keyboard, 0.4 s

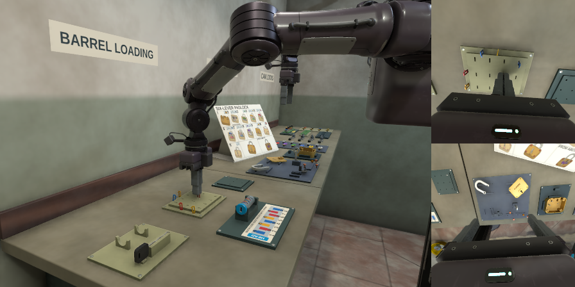R 294 39 1159, 0 100 0, 43 0 90, 110. L -47 290 775, 3 100 -1, 44 0 90, 1. Base. Camera 325, 0 19 98, 100 -3 0

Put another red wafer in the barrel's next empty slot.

L> d3 r17 s2 x1
